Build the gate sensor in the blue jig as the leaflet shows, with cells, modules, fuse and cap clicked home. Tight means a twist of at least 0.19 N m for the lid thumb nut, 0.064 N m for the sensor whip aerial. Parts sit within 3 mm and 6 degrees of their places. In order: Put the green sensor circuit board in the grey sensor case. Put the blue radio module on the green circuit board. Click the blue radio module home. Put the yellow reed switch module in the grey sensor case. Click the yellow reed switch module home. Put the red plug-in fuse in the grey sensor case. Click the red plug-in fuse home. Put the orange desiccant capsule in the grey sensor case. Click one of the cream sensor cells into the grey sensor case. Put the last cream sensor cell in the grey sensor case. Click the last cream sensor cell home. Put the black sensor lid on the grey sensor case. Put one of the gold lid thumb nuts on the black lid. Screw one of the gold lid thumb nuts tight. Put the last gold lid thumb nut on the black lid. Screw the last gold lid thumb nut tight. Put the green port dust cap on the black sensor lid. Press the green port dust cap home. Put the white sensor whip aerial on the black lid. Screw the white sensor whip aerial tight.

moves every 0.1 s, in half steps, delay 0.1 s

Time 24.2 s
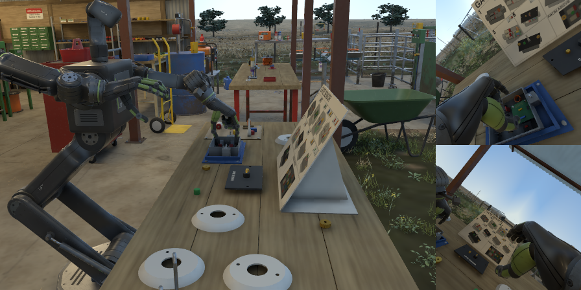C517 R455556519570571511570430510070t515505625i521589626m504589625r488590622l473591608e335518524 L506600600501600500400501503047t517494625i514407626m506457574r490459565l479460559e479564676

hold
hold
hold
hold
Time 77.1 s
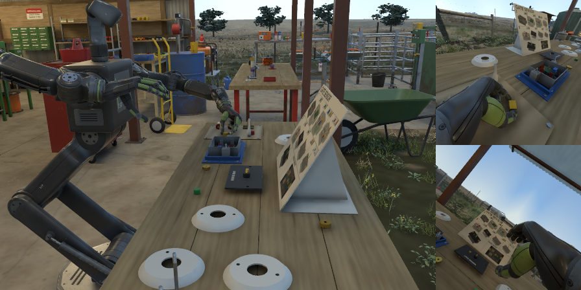C517 R455556519570571511570429511070t515505625i521589626m504589625r488590622l473591608e335518524 L507615666472574439412506548016t517474624i516432625m507455564r490458557l478459551e440570748

Lm500500506r500501503
Lm499500506r500500502l500500502
Lt497503501m500501504r500500502l500499503
Lm500501503
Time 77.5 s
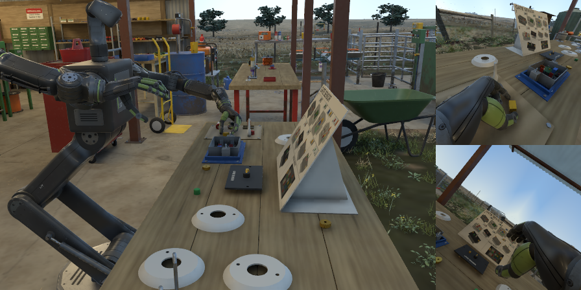C517 R455556519570571511570429511070t515505625i521589626m504589625r488590622l473591608e335518524 L507615666472574439412506547020t516478624i515430625m506456572r490459562l478461556e440570748

Lm500500502r500500502l500500503
Lr500500502
L499500498508500497500t497502500r500500502
L498496494521500492500r500500502l501500501e508472501
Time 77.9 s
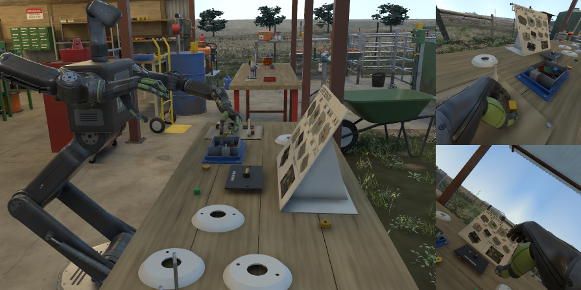C517 R455556519570571511570429511070t515505625i521589626m504589625r488590622l473591608e335518524 L507615666472575440412505548020t516478625i515430625m506456574r490459564l478461559e440569749

L499494491533498488500
L499492491537498486500t497501500
L499492491535500484500
L501492492534500483500t500497500
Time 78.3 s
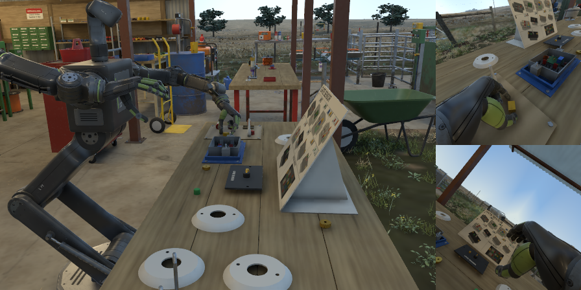C517 R455556519570571511570430510070t515505625i521589626m504589625r488590622l473591608e335518524 L507614665479588458412502548021t513479624i515430625m506456574r490459566l479461560e442564748

L500494493534498483500t502497500
L500496493534498483500
L500496493534500483500
L499498496533500481500
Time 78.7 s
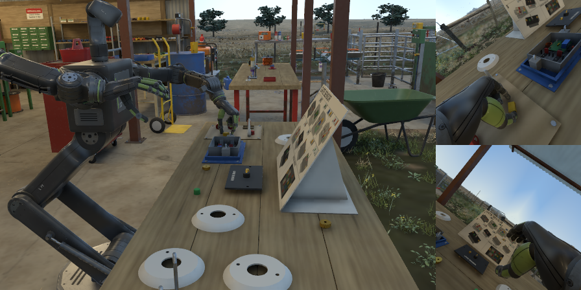C517 R455556519570571511570429511070t515505625i521589626m504589625r488590622l473591608e335518524 L507614664490598482412500547019t514477624i515430625m506456574r490459566l479460560e446561746

L498498494533500481500
L498498494533500481500
L498498494533500481500
L496500495531500482500
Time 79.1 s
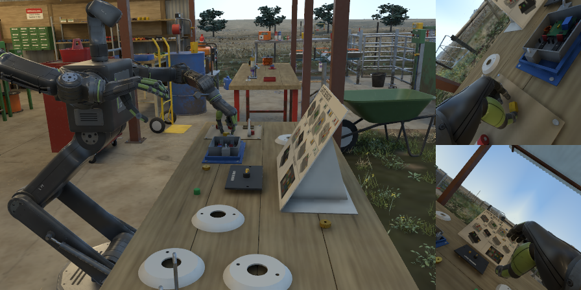C517 R455556519570571511570429511070t515505625i521589626m504589625r488590622l473591608e335518524 L507613664504600507412500548018t515477624i515430625m506456574r490459566l479460560e452560742

L498500494531500482500
L498502494533500481500
L498502494533500481500e536496461
L496504495531500482500
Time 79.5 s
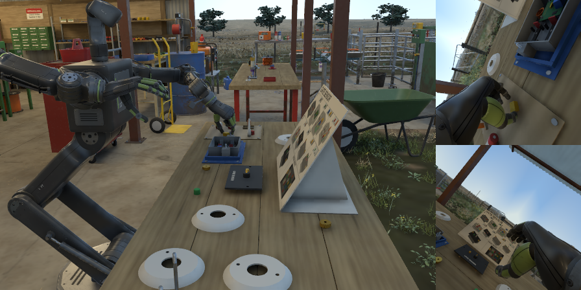C517 R455556519570571511570430510070t515505625i521589626m504589625r488590622l473591608e335518524 L507613663517593531412500548018t515477624i515430625m506456574r490459566l479460560e459561735

L496504495533500481500
L496504495533498481500
L496504495531498482500
L498504497533500484500
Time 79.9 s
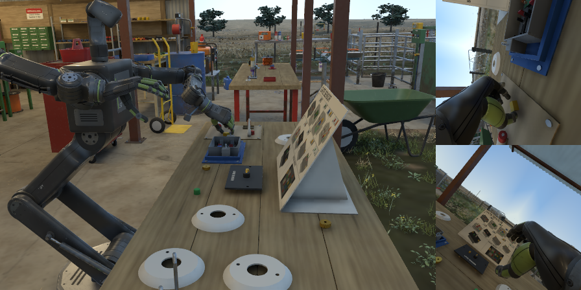C517 R455556519570571511570430510070t515505625i521589626m504589625r488590622l473591608e335518524 L507614663530578555412501547018t515477624i515430625m506456574r490459566l479460560e468562722

L499504498527500486500
hold
L500500500
hold
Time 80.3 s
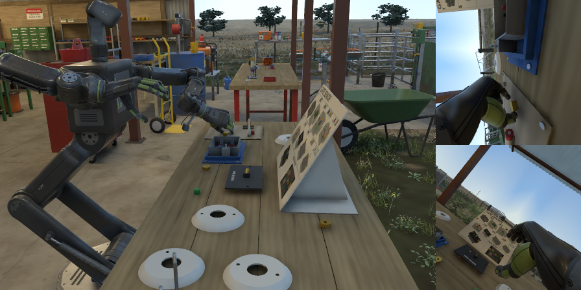C517 R455556519570571511570430510070t515505625i521589626m504589625r488590622l473591608e335518524 L507614663535568564412500547018t515477624i515430625m506456574r490459566l479460560e471563717

hold
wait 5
L501500504
hold
hold
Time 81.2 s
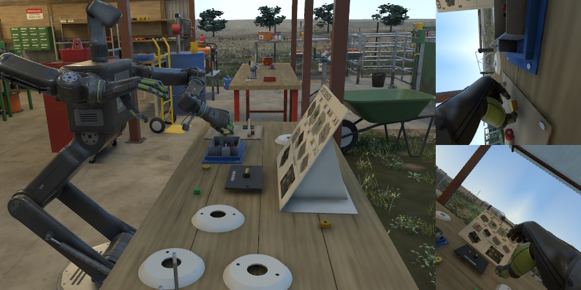C517 R455556519570571511570429510070t515505625i521589626m504589625r488590622l473591608e335518524 L507614663535569564412500547018t515477624i515430625m506456574r490459566l479460560e470563717

hold
L498502501
L498504501
L500504503
L500504503
hold
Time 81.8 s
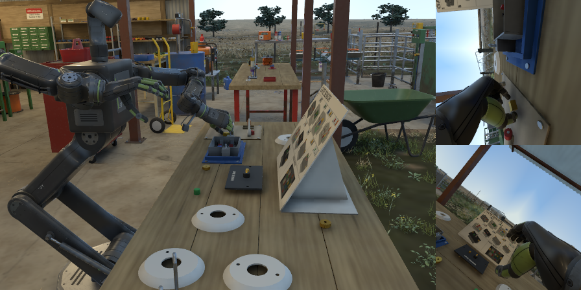C517 R455556519570571511570429510070t515505625i521589626m504589625r488590622l473591608e335518524 L506614663535569564412500547018t515477624i515430625m506456574r490459566l479460560e470563717

hold
hold
Lt500495500i500505500
hold
Lt500495500i500506500
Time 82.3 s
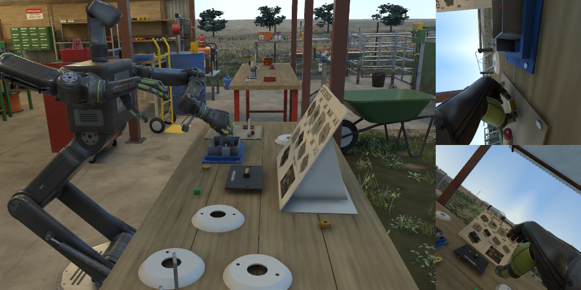C517 R455556519570571511570429510070t515505625i521589626m504589625r488590622l473591608e335518524 L506615663535568564412500547015t515474625i515432626m506456574r490459566l479460560e470563717

Lt500495500i500506500
Lt500495500i500506500
Lt500498499i500503499
Lt501494498i501507498m500500499r500500499l500500499
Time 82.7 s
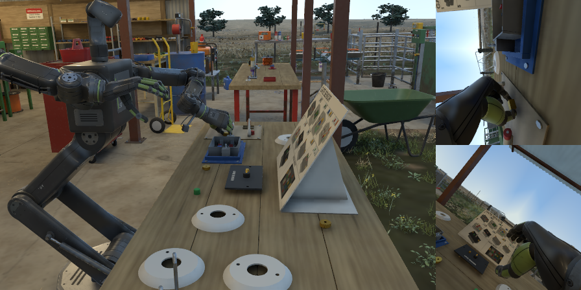C517 R455556519570571511570429510070t515505625i521589626m504589625r488590622l473591608e335518524 L506615663535568564412500547010t515471625i515436626m506456574r490459566l479460560e470563717

L501500502t501489497i502512496m500500497r500500497l500500497
Lt501487496i502513496
Lt501486496i502513496m500500497r500500497
Lm500500497r500500497l501499498
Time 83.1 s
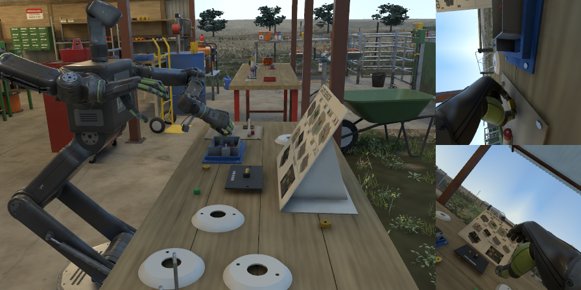C517 R455556519570571511570429510070t515505625i521589626m504589625r488590622l473591608e335518524 L506615663535568564412500547008t515470624i515438625m506456571r490459563l479460557e470563717

Li502513496m500500497l501499498
Lm500500497r500500497l501499498
Lm500500497r500499497l500500498
hold
Lm500500497r500499497l500500498
hold
L502496503494500505500m500500497r500499498l500499498
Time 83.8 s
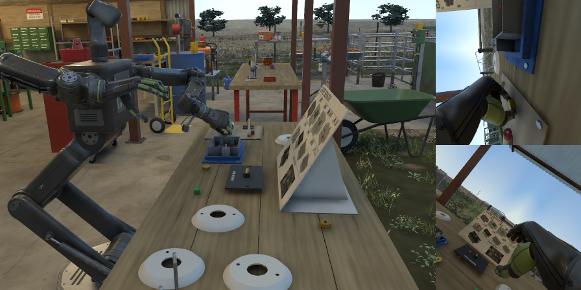C517 R455556519570571511570429510070t515505625i521589626m504589625r488590622l473591608e335518524 L506615663535568564412500547008t515470624i515438625m507456566r490459558l478460553e470563717

L504488505481500511500e486482532
L503484508473500517500
L503484508469500518500
L503490508467500519500
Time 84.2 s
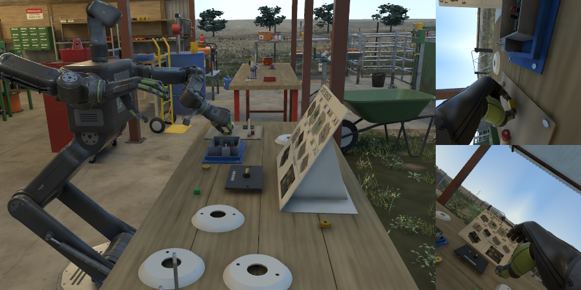C517 R455556519570571511570429510070t515505625i521589626m504589625r488590622l473591608e335518524 L507613663529578555412500547008t515470624i515438625m507456564r490458556l478459551e468561723

L503494508469502518500
L503496508469500518500
L505496506469500518500
L505496506469500518500
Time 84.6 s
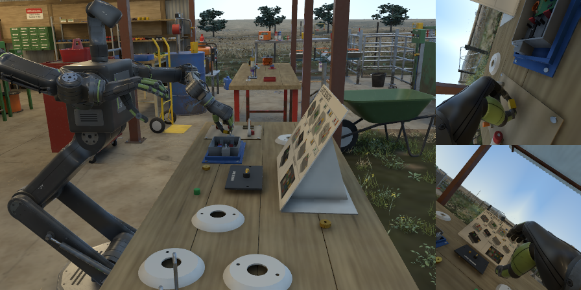C517 R455556519570571511570429510070t515505625i521589626m504589625r488590622l473591608e335518524 L507613664516593532412499547008t515470624i515438625m507456563r490458556l478459551e459560735

L503498508467500519500
L503498508467500519500
L505498506469500518500
L505500506469500518500e472494526
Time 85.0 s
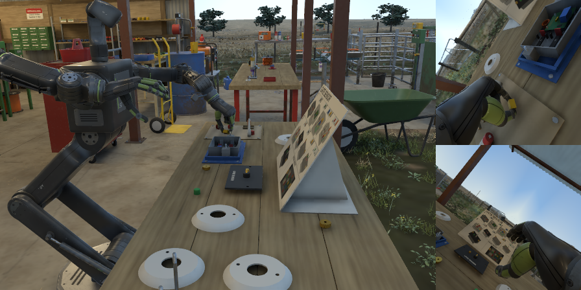C517 R455556519570571511570429511070t515505625i521589626m504589625r488590622l473591608e335518524 L507612664505599511412499547008t515470624i515438625m507456563r490458556l478459551e453560740

L503502508469500518500
L503500508469500518500
L505500506467502519500
L505502506467500519500
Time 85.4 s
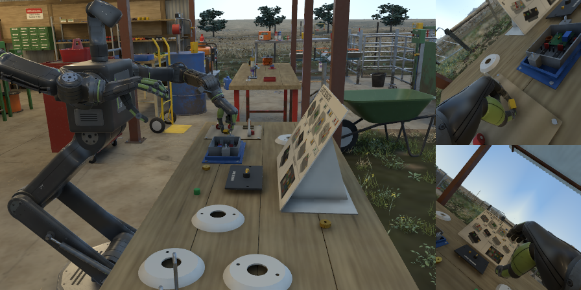C517 R455556519570571511570429510070t515505625i521589626m504589625r488590622l473591608e335518524 L507612664492599487412499547008t515470624i515438625m507456563r490458556l478459551e448560745

L505502506469500518500
L502502506469500518500
L504502505467500519500
L504502505467500519500
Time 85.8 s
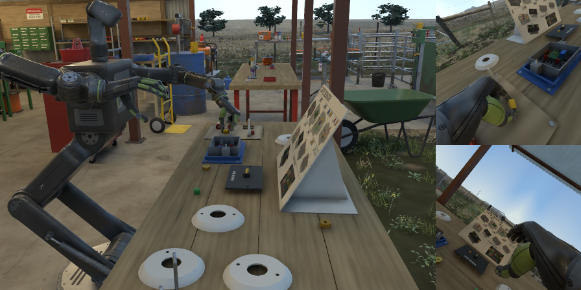C517 R455556519570571511570429511070t515505625i521589626m504589625r488590622l473591608e335518524 L507613665480591464412500548008t515470624i515438625m507456563r490458556l478459551e444562748

L504504505467500519500
L502504503475500513500
L501502502487500507500
hold
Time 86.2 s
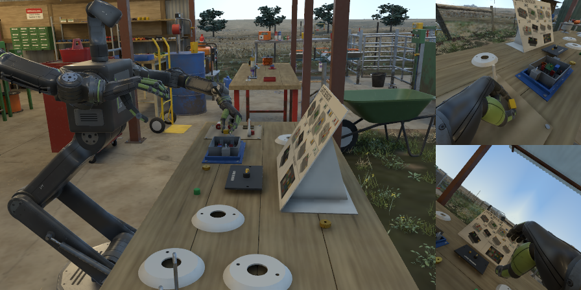C517 R455556519570571511570430511070t515505625i521589626m504589625r488590622l473591608e335518524 L508613665470577444412500547008t515470624i515438625m507456563r490458556l478459551e442567748

L499498498
hold
hold
hold
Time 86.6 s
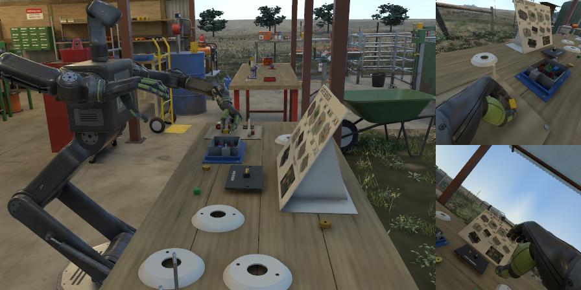C517 R455556519570571511570430511070t515505625i521589626m504589625r488590622l473591608e335518524 L507613665469577443412500547008t515470624i515438625m507456563r490458556l478459551e442567748

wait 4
L502502499
L502504499
L500506500
L500504500
L500502500
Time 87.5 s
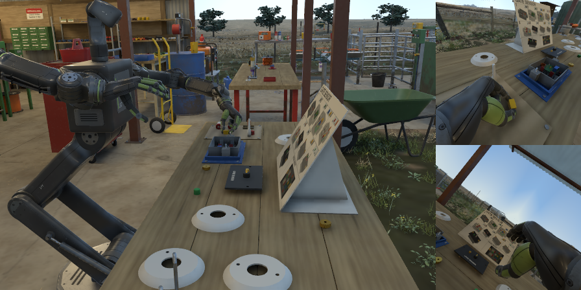C517 R455556519570571511570430511070t515505625i521589626m504589625r488590622l473591608e335518524 L507614665469577443412500548008t515470624i515438625m507456563r490458556l478459551e442567748

hold
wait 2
Lt500494498i501507498
Lt499500500i500501500
Lt500502500i500498500
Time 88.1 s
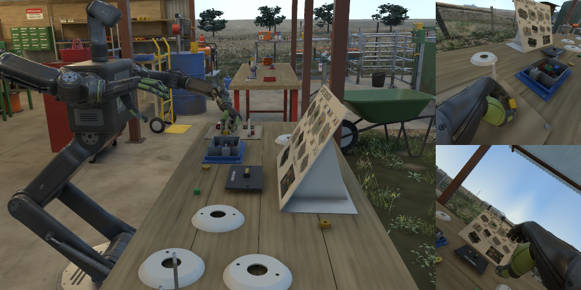C517 R455556519570571511570429511070t515505625i521589626m504589625r488590622l473591608e335518524 L507614665469577443412500547009t515470624i515437625m507456563r490458556l478459551e442567748

Lt500504500i500496500
Lt501506500i500493500m500500502r500501502l500501501
Lm500501505r500503503l500501504
Lt500503500i500496500m500500506r500501506l500501503
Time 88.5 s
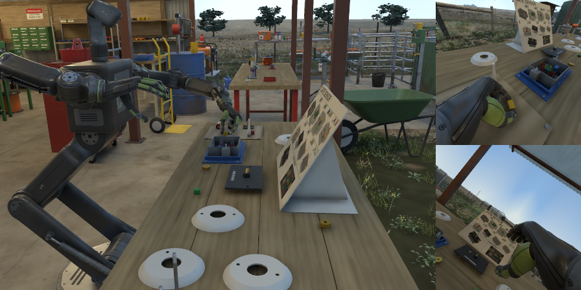C517 R455556519570571511570429511070t515505625i521589626m504589625r488590622l473591608e335518524 L507614665469577443412500547015t515474624i515433626m507456564r490458556l478459552e442567748

Lm500500506r500501504l501502503
Lm500500506r500500503l501501504
Lm500500502r500500502l501501504
Lm499500502r500500502
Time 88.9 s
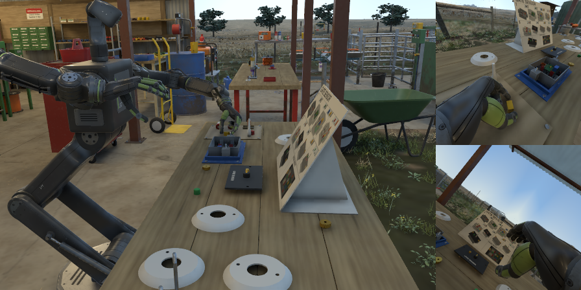C517 R455556519570571511570429511070t515505625i521589626m504589625r488590622l473591608e335518524 L507614665469577443412500547019t515477624i515429626m507457572r490460562l479461557e442567748

Lm499500502r500500502l500500502
Lr500500502
L500498497506500495500r500500502
L499496496519500486500
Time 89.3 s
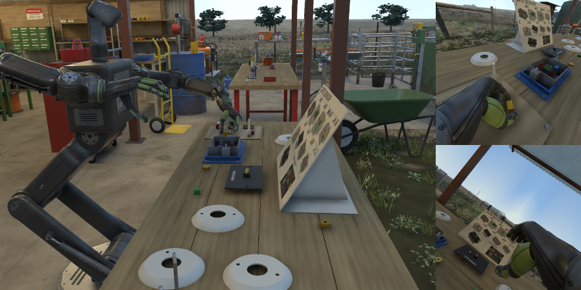C517 R455556519570571511570430511070t515505625i521589626m504589625r488590622l473591608e335518524 L507614665470578445412500548019t515477624i515429626m506457574r490460565l478461559e442567748

L498494494526500478500
L498494494530500476500
L497494492531498478500
L497494492531498478500e513480493
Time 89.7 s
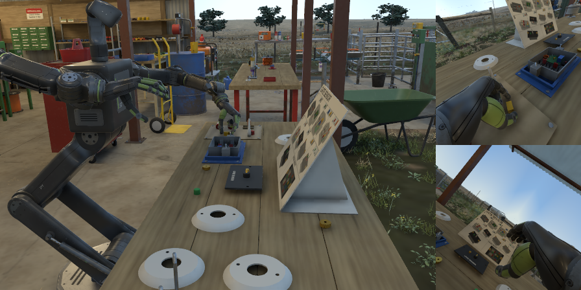C517 R455556519570571511570429511070t515505625i521589626m504589625r488590622l473591608e335518524 L507614664482590461412503548019t515477624i515429626m506457574r490460566l478461560e443563748

L498498494531500478500e514486492
L499498496530500476500
L496500495530498476500
L498496494530498476500
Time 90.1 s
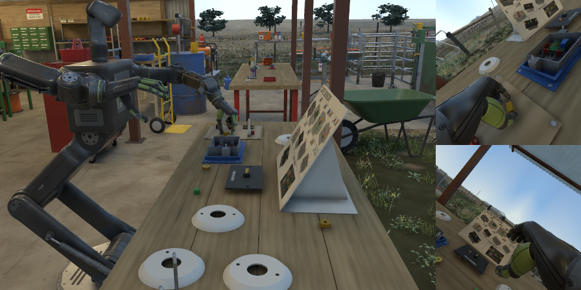C517 R455556519570571511570429511070t515505625i521589626m504589625r488590622l473591608e335518524 L507613664500599485413507548019t515477624i515429626m506457574r490460566l478461560e446561746

L499498496524500482500
L502498499511500492500
hold
L501500502
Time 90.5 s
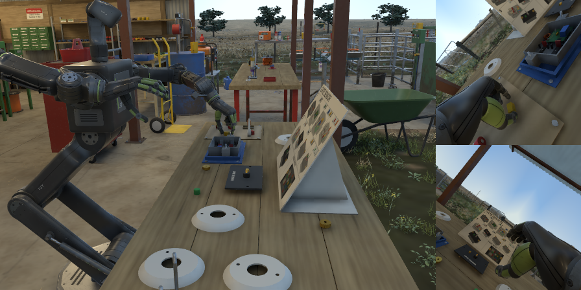C517 R455556519570571511570429511070t515505625i521589626m504589625r488590622l473591608e335518524 L507613663508600496413509549019t515477624i515429626m506457574r490460566l478461560e448561745

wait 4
L501500504
L502502506
L500502507500502500500
hold
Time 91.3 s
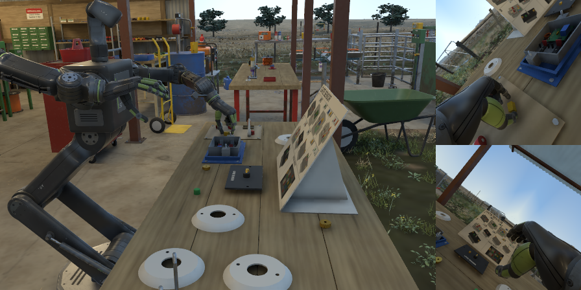C517 R455556519570571511570429511070t515505625i521589626m504589625r488590622l473591608e335518524 L507614664508600496413509549019t515477624i515429626m506457574r490460566l478461560e447561745

L500500503
hold
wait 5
Lt500496500i500506500
hold
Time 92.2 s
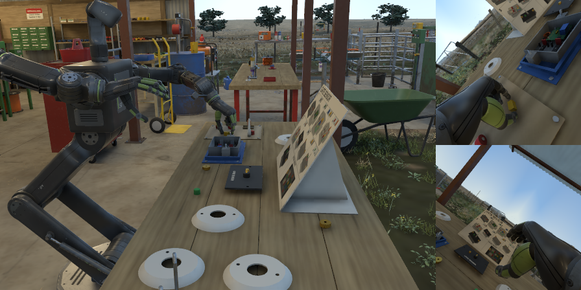C517 R455556519570571511570429511070t515505625i521589626m504589625r488590622l473591608e335518524 L507614665508600496414509550019t515477624i515429626m506457574r490460566l478461560e447561746

Lt500496500i500506499
Lt500496500i500506499
Li500505500
Lt500497500
